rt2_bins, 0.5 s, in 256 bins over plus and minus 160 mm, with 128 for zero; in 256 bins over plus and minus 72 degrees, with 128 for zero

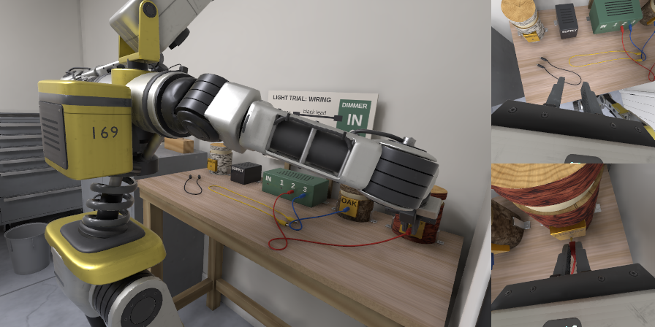R 548 -487 51, 56 -1 -83, -2 -100 0, 11. L 348 256 294, 46 -21 -87, -42 -91 0, 32. Base. Camera -266 -571 352, 75 62 -22, 65 -76 7

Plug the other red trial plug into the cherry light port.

0 143 128 128 128 128 128 255 128 128 128 128 128 128 180 128 128 128
